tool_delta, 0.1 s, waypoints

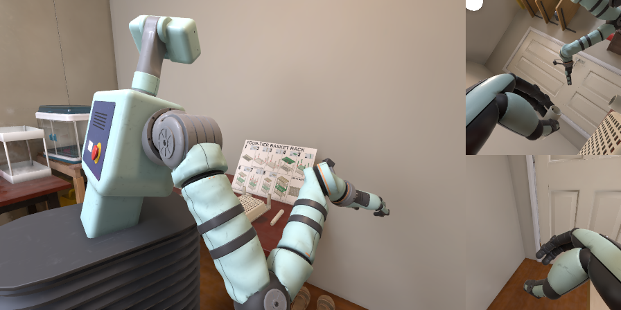R 370 284 563, 43 66 61, 84 -5 -54, 34, tips 12 16 104, 20 62 105, 5 62 105. L -55 373 931, 74 51 -43, -32 84 45, 12, tips 12 -24 104, 20 -49 105, 6 -48 106. Base. Camera 1109, 0 24 97, 100 -2 0

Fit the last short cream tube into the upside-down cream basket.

R500500500t500500500i500500500m500500500 L503494507501499483488t501484495i499507498m499508496 B500500500
